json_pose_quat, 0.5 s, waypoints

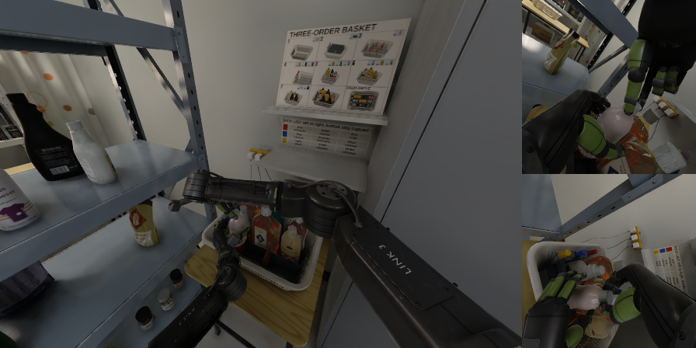R 582 24 1014, -1 -43 -90, 100 -3 0, 19, tips 16 29 124, 24 64 126, 6 63 125, -10 43 56, -22 42 51. L 584 27 950, 83 -49 -26, -52 -86 -3, 79, tips 15 1 124, 21 -93 125, 3 -93 125, -12 -92 122, -27 -93 108. Base. Head -7 30. Camera 114 -10 1435, 86 -11 -50, -12 -99 0
{"right": {"position": [0.582, 0.024, 1.014], "rotation": [0.155, 0.699, 0.681, -0.156], "gripper": 0.019, "thumb": [0.016, 0.029, 0.124], "index": [0.024, 0.064, 0.126], "middle": [0.006, 0.063, 0.125], "ring": [-0.010, 0.043, 0.056], "little": [-0.022, 0.042, 0.051]}, "left": {"position": [0.584, 0.027, 0.950], "rotation": [0.151, 0.761, -0.221, 0.590], "gripper": 0.079, "thumb": [0.015, 0.001, 0.124], "index": [0.021, -0.093, 0.125], "middle": [0.003, -0.093, 0.125], "ring": [-0.012, -0.092, 0.122], "little": [-0.027, -0.093, 0.108]}, "base": [0.000, 0.000, 0.000], "head": [-0.121, 0.520]}

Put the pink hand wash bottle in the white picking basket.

{"right": {"position": [0.582, 0.024, 1.015], "gripper": 0.005, "thumb": [0.017, 0.047, 0.118], "index": [0.022, 0.053, 0.122], "middle": [0.006, 0.055, 0.122], "ring": [-0.010, 0.043, 0.055], "little": [-0.021, 0.041, 0.051]}, "left": {"position": [0.565, 0.038, 0.955], "rotation": [0.151, 0.762, -0.221, 0.590], "gripper": 0.077, "thumb": [0.015, 0.000, 0.124], "index": [0.021, -0.094, 0.126], "middle": [0.004, -0.093, 0.125], "ring": [-0.012, -0.093, 0.122], "little": [-0.028, -0.094, 0.107]}}
